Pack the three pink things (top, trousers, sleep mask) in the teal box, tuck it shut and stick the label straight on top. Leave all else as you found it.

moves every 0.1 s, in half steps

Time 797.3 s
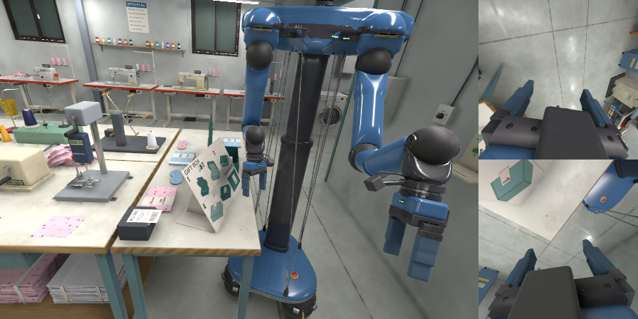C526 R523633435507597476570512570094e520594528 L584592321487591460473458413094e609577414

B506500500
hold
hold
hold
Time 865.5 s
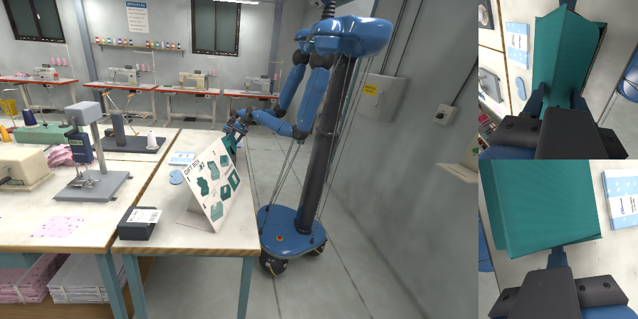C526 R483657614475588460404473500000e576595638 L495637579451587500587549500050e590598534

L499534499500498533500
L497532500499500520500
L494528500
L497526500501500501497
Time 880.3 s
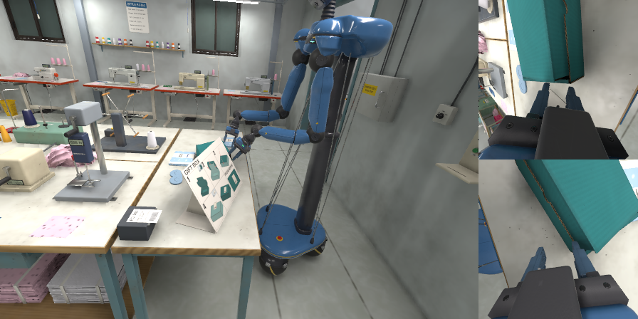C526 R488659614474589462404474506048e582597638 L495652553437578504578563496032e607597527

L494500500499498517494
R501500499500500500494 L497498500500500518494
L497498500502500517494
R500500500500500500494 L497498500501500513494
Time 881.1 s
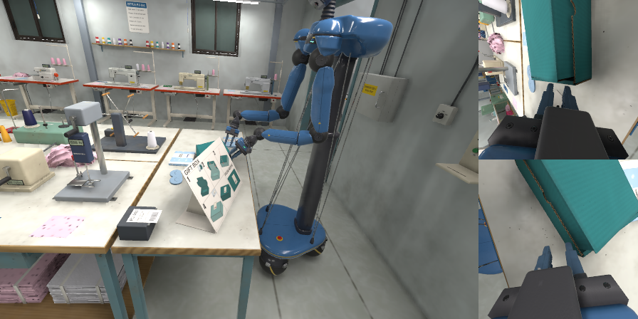C526 R488659614474589462404474506024e582597638 L493650553429570505570571496020e611596526

L497482500499500487500
R500500500500500500494 L499488501
L499496501500500497500
R500498500500500500494
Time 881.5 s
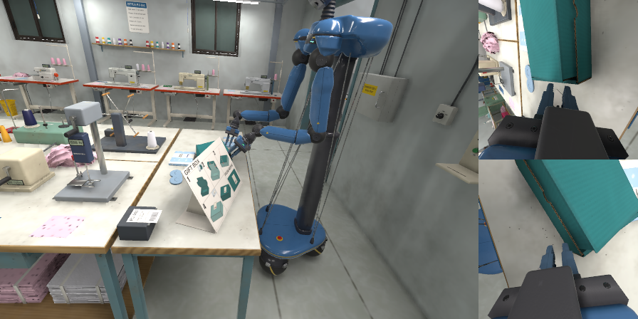C526 R488659614474589462404474506012e582597638 L493648553432573504573568496020e609597526

hold
R500500500500500500496
hold
R504496499503500500500 L496494498496504498508
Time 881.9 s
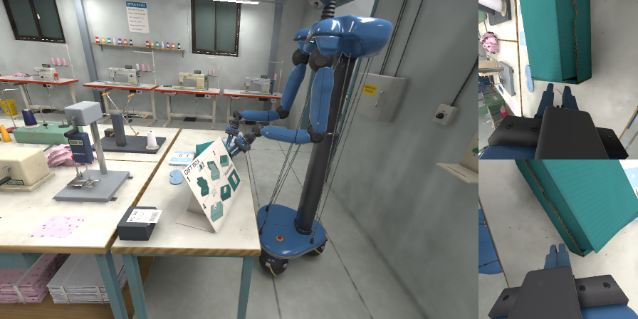C526 R488659614474589462404474506005e582597638 L493648553433574504574568496020e609597526

R514482495508500500500 L475474499483520493500
R526470493514498501522 L453458502472534490539
R532466490517498501500 L441458515468540488500
R532466490517498501540 L436468533467542487540
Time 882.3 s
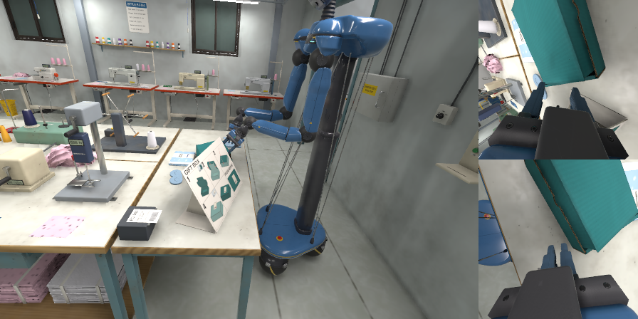C526 R493652612473592472404473502020e588597638 L482640555439579505573558464058e597598530

R532464490518500502534 L431478546467544487538
R532464490518500502523 L431488551468544488528
R532464490517500504500 L432500553471544488500
R532464490517502504500 L432510556472546487500
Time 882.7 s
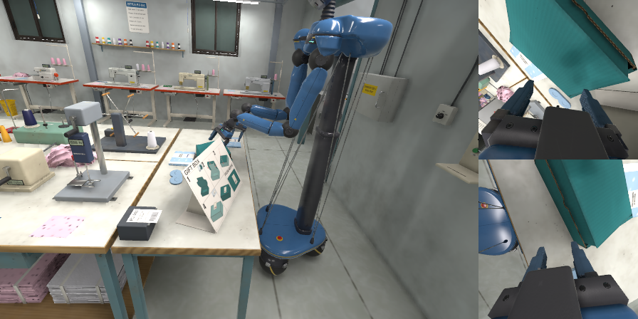C526 R500644610471594485405470499050e594598638 L467639567449586504559538429094e575596537

R532464490517504504500 L433516557472546487500
R532464490515504505500 L435520556472546487500
R529464490515504505500 L433518554474546489500
R527466492514502504500 L438514550477540489500
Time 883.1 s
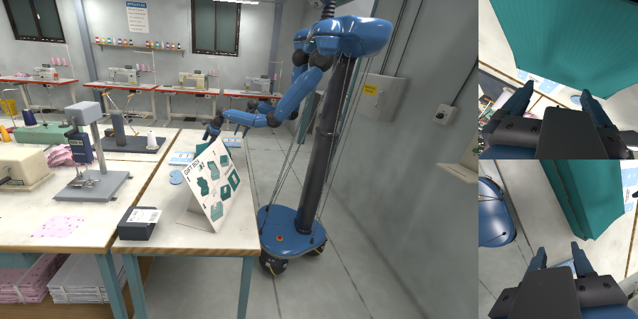C526 R507636608467594497406467498050e599598639 L452643579459591501533516407094e553586547

R516480497508502503500 L464506529486524494500
hold
R501500499
hold
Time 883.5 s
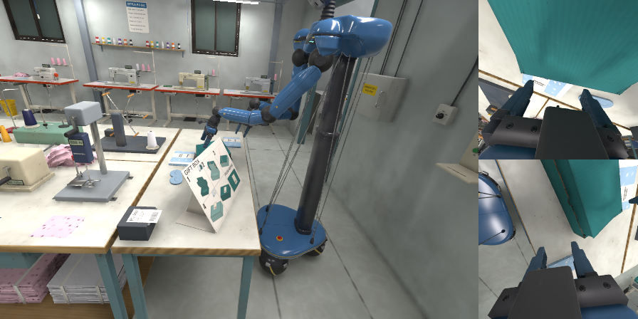C526 R508635608466594500406466498050e600598639 L449644581461592500526512404094e546581551

hold
hold
B503500500
B509500500
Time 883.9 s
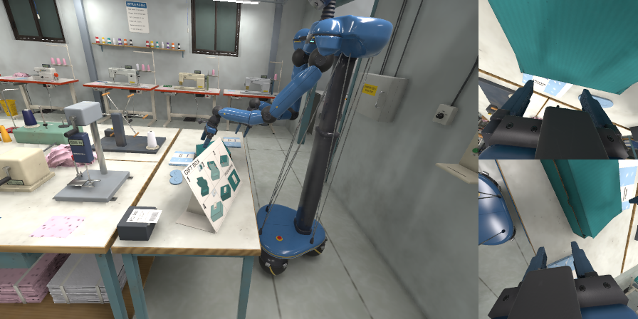C526 R508634608466594500406466498050e599598639 L449643581460592500526512404094e546581551

B517500500
B523499500
B527499500
R494502500 B527499500
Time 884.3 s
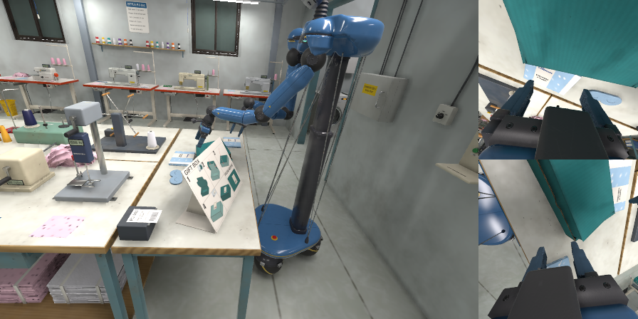C526 R497635608466594500406466498050e590598640 L438644582460592500526512404094e536581551

B524500499
B517500499
B509500500
hold
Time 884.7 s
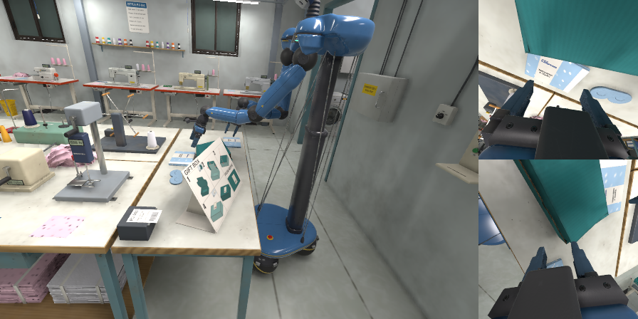C526 R490635609466594500406466498050e582598640 L431644582461592500526512404094e528581552

hold
hold
hold
hold
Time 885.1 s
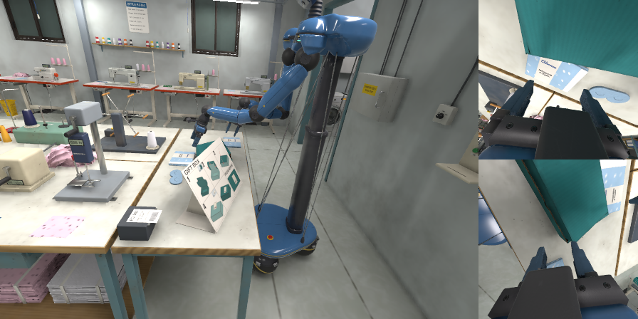C526 R492634609466594500406466498050e582598640 L432643582460592501526512404094e529581552

hold
hold
hold
L503504500
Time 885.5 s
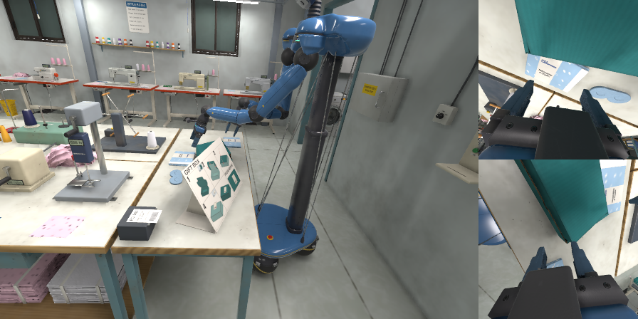C526 R491634609466594500406466498050e582598640 L432644582460592501526512404094e528581552

R503498500 L497536497500498500500
R503500500 L493570493
R501500499 L496580496
L504570499
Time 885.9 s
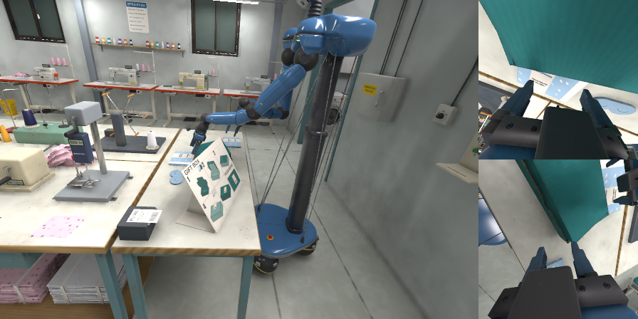C526 R491634608466594500406466498050e583598640 L431658582461592500527512405094e525578553

L514542504
L522516507
L528504510501504501500
L531500510500510500500
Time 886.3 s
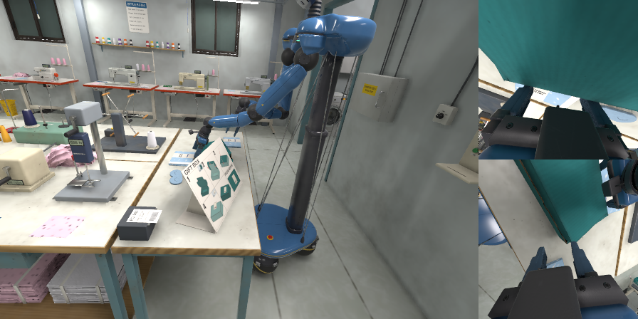C526 R492634608466594500406466498050e583598640 L436662583460592501525512404094e527580553

L538500512500514500500
L543502515500518500500
L551502519500520500500
R500502500 L557502519500522500500
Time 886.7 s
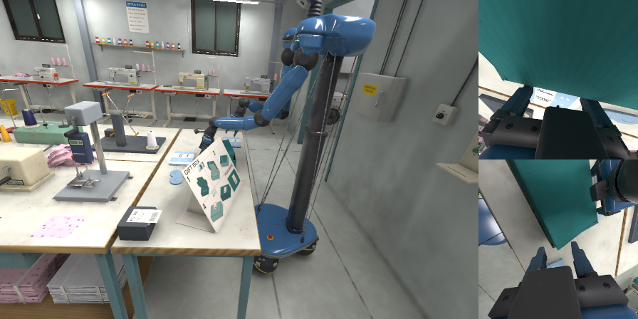C526 R491634608466594500406466498050e583598640 L445662587460592507512512401094e537586550

R501512501 L557502516499522499500
R503524500 L550504514499518499500
R501532499 L538502512500514500500
R500530500 L528502510500512500500
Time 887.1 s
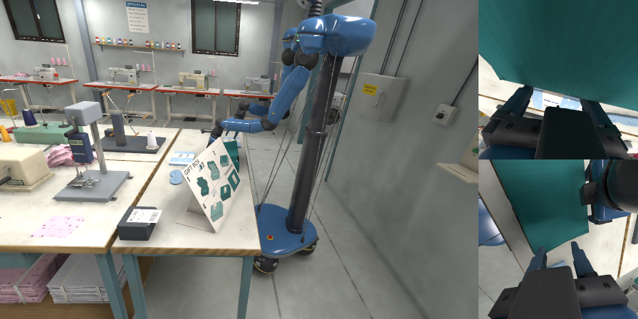C526 R492640608466594500406466498050e583598641 L455662590462592511500512401094e546591547

R499516501 L515500505
hold
R500500500
hold
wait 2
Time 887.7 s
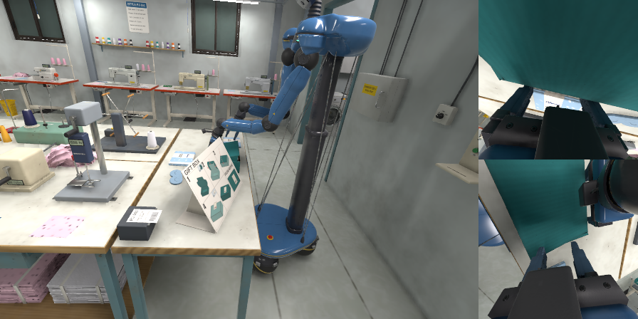C526 R492641609466594500406466498050e584598641 L456662590462592512498512401094e548592547

R527490497498496513500 L500500500
R555482496497494524500
R565496495498498528500
R560518495498500531500
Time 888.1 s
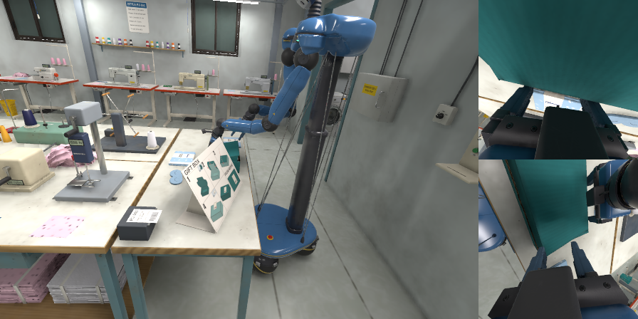C526 R502640608450587498413450497050e597596649 L456662590462592512498512401094e548592547

R540534494499498525500
R516542494499498517500
R495538497498500510500
R485528498500500503495
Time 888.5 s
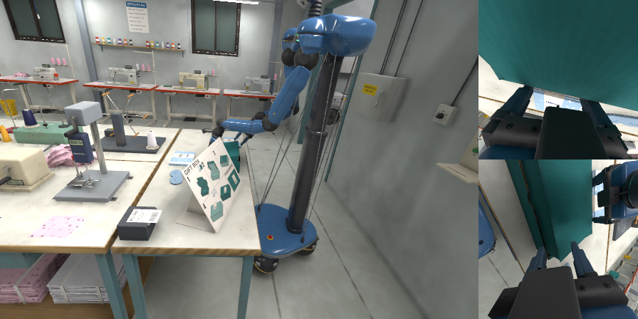C526 R505649607440580497420440497050e604593657 L456662590462592512498512401094e548592547

R485520498500500500500
R489516499500500500487
R493508501500500506500
R496502498499500511491
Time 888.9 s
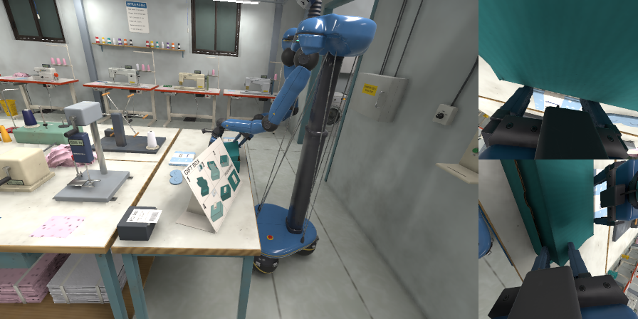C526 R502651606438578497422438496033e602594655 L456662590462592512498512401094e548592547

R494502500499500514500
R494502503499500517491
R493500501499500517500
R497500500501500516500
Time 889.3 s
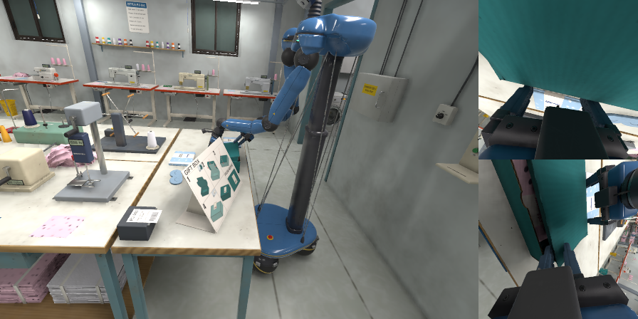C526 R502651607429570496430429497023e604593658 L456662590462592512498512401094e548592547

R496498498499500511500
R496498498498500507500
R494494500500500500500
R494488500500500494500
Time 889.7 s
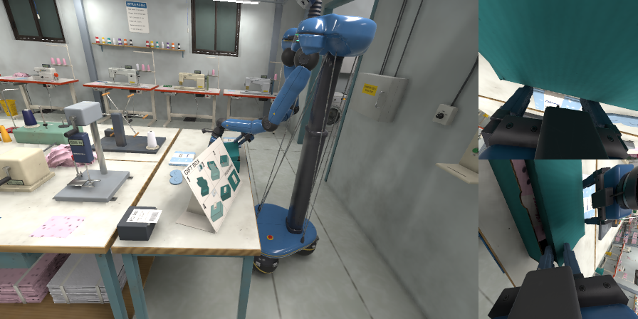C526 R502651607427568496432427497023e604593659 L456662590462592512498512401094e548592547

R492484500499502490500
R492484500501502489500
R493488498499500493500
hold
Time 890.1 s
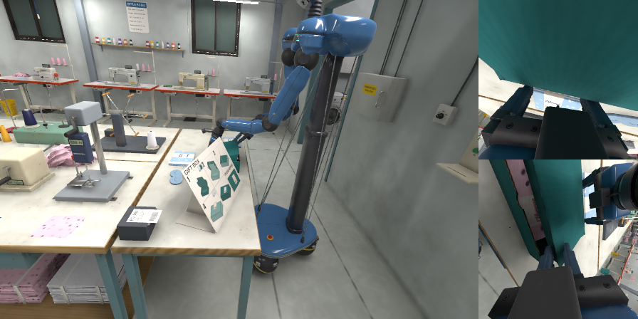C526 R501648607432573496427432497023e603593657 L456662590462592512498512401094e548592547

hold
hold
L497468500
L496434498500498497500
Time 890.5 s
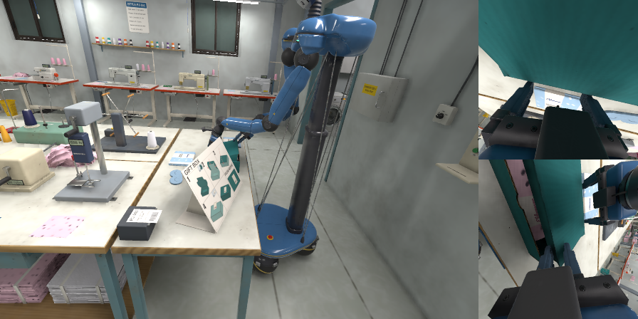C526 R501648607432573496427432497023e603593657 L456660590462592512498512401094e548592547

L519422486506478492500
R500500500500500500500 L555426472511456485500
L586438464512446481500
L601450460513444478497
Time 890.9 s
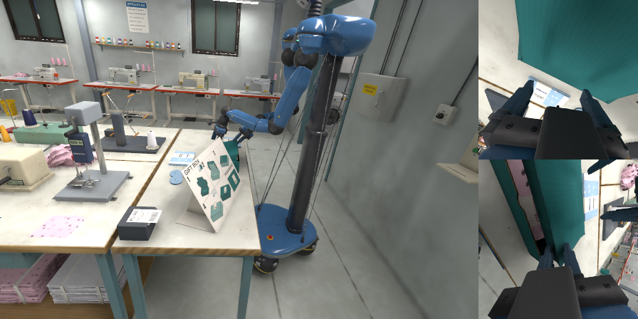C526 R500648606432573496427432497023e603593657 L469642584469595508532519407094e556595543

L610456458513442478500
L614458460511442479500
R500498500500500497500 L615466464508442479500
R499494499500500494500 L618478470507440478500
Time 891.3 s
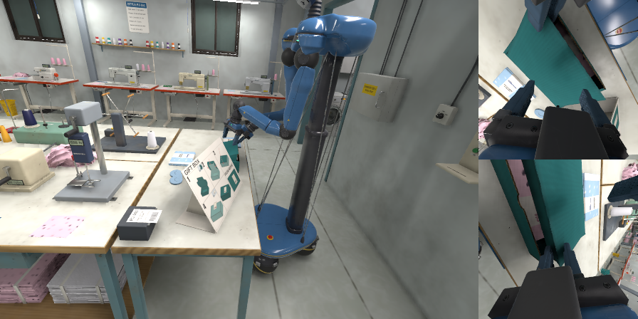C526 R500648606433574496426433497023e603593657 L494634575481598505571518432091e571598535

R496484498500500492500 L617494478505440479500
R494478500499500484500 L614510487504440483500
R490472501501502477500 L605524497504438483500
R484466501501502475500 L592534507501438483500
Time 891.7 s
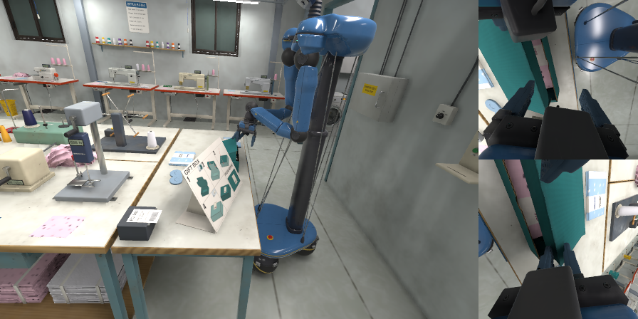C526 R499643606441581497419441496023e600595652 L516636573490599503594511466091e584598527

R482466498502500472500 L561552518498440483500
R480466499502500472500 L528566529498444483500
R479468500501500475500 L491558529499464487500
R482474500500500479500 L469542522
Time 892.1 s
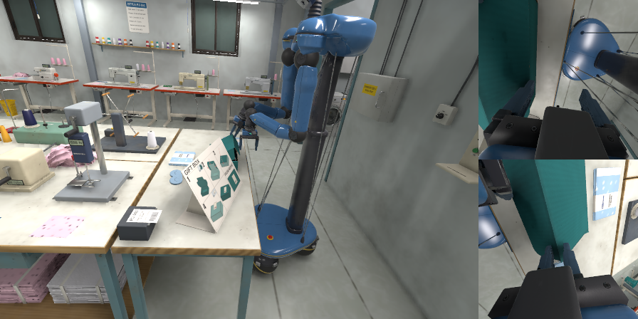C526 R495635606460592498408460496022e589597644 L522649579501600500600499504091e583598527

R490486501499500487500 L477520513
L493504504
hold
hold
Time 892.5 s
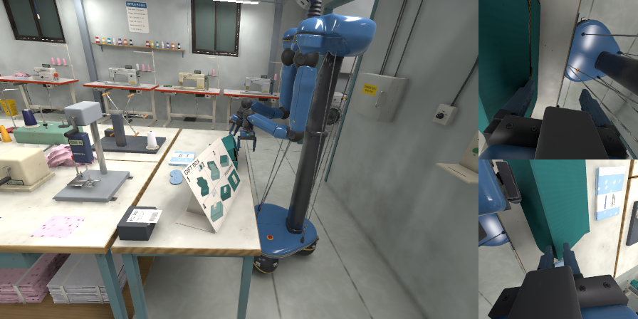C526 R494634606464593498407464496022e585598642 L520651580501600500600499504091e581598529

R500500500500500500540
R500500500500500500540
R497500500500500500540
R499500499500500500540
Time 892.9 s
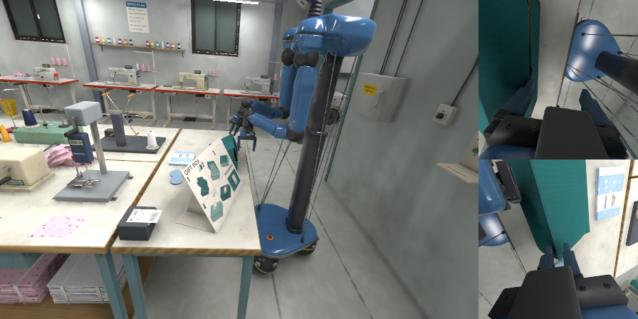C526 R494634606464593498407464496022e585598642 L520651580501600500600499504091e581598529

R500500500500500500540
R501498501500500500540
R501498501500500500533
R500500500
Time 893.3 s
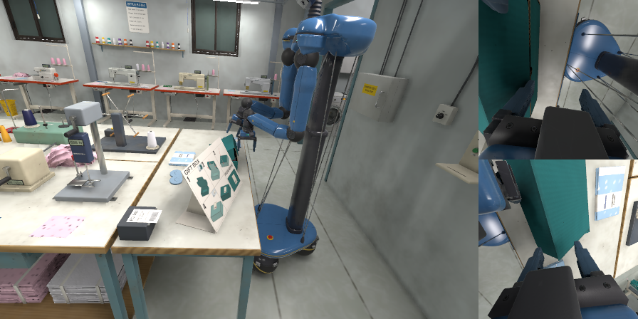C526 R494634606464593498407464496066e585598642 L520651580501600500600499504091e581598529

hold
hold
hold
hold
R504508499500498497500
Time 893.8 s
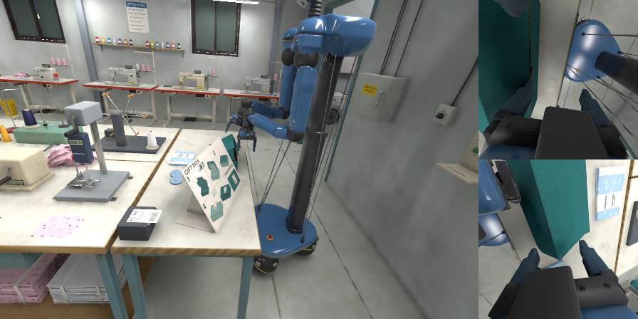C526 R494634606464593498407464496080e585598642 L520651580501600500600499504091e581598529

R510526499502494493500
R507536499502494493500
R499538499
R492532500500500500490
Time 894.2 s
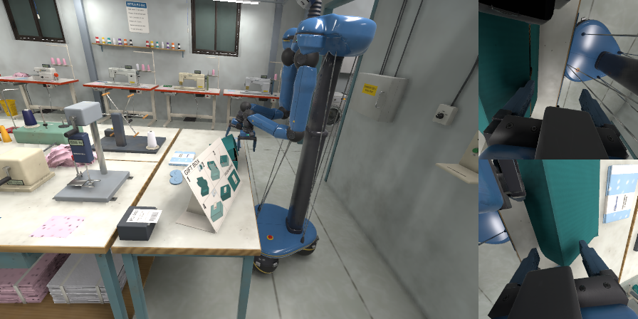C526 R495641606468595497406468492080e585598642 L520651580501600500600499504091e581598529

R492526500
R493518498500500506484
R493512498498500513500
R494508500498500518488
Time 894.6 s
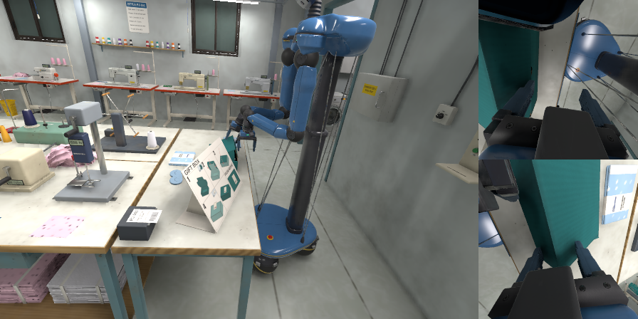C526 R493645606463593497407463492065e587598642 L520651580501600500600499504091e581598529

R493504501499500523500
R492504500499500523493
R490502498499500523500
R490502498497500524491 L499500501500500500460
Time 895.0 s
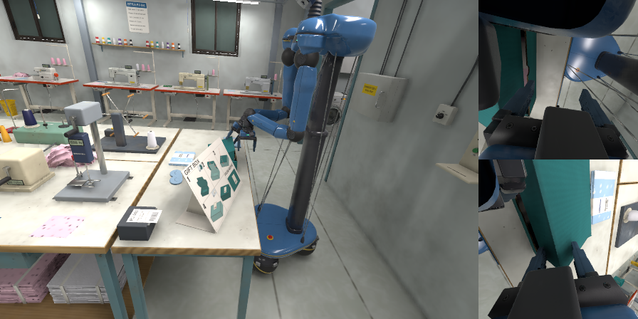C526 R491646606446584496416446493046e592597646 L520651580501600500600499504091e581598529

R489500499497500524500 L499500501500500500460
R489500499499500523492 L499486499500498503460
R489496499497500521500 L495460494499492511500
R490494498498500518496 L489436491498492515468
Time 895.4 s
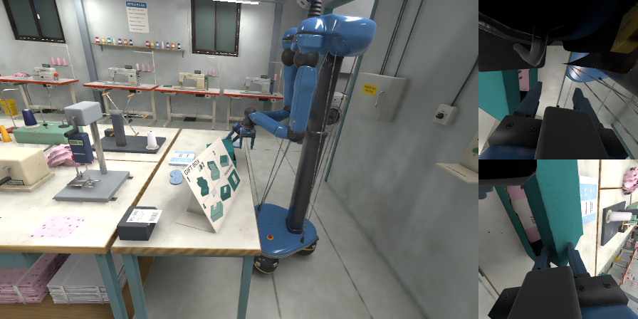C526 R489646606435575494425434494036e597596649 L519647579497600500600503507062e582598528

R490490498499500514500 L482420492499496517500
R492488500 L471416494499500517500
R490486501500502497500 L456418493499500514500
R490486501501502489500 L441434491498500513500
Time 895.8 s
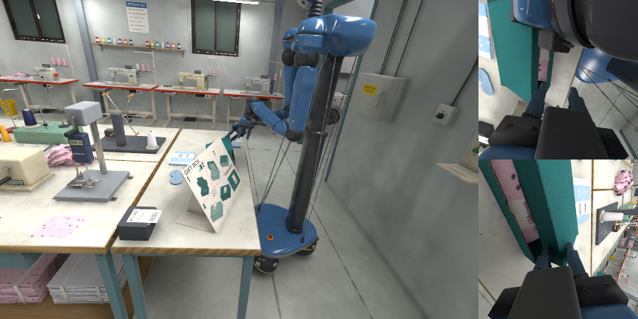C526 R487643605432573495427432494033e597596649 L511627577483599499598517508045e579598530

R492488500501500486500 L425458492498500510500
R492486500499500487500 L425480494498500507500
R493488498501500489500 L435492496
R496492498502500493500 L456498496
